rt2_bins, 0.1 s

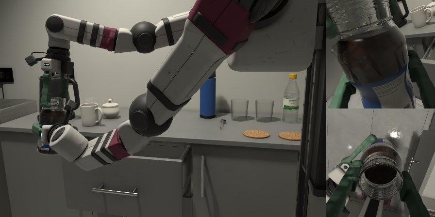R 613 -49 998, 8 17 -98, -8 -98 -18, 58. L 622 -40 919, 70 -70 -8, -71 -69 -18, 78. Camera 81 683 1157, 26 -94 -21, -96 -26 -2

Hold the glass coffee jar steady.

0 128 128 128 128 128 128 132 128 128 128 128 128 128 80
